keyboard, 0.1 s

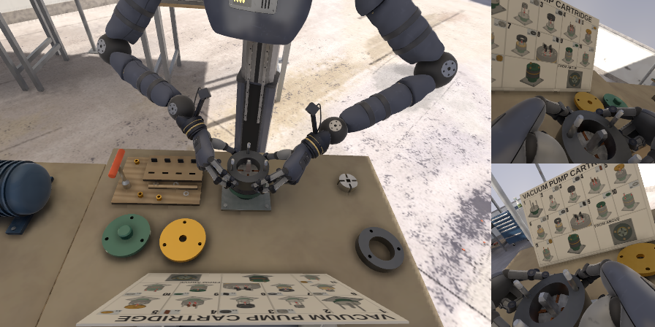R 10 548 469, 85 51 -13, -16 1 -99, 90, tips 13 -6 124, 22 101 125, 4 97 126, -10 43 56, -22 41 51. L 73 547 459, -85 51 13, 15 0 99, 90, tips 13 6 125, 22 -101 126, 4 -97 125, -10 -43 56, -22 -41 51. Base. Camera 1490, 5 75 66, 100 -6 0

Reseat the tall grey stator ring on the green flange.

R> r3 x15 L> r3 w1 x15
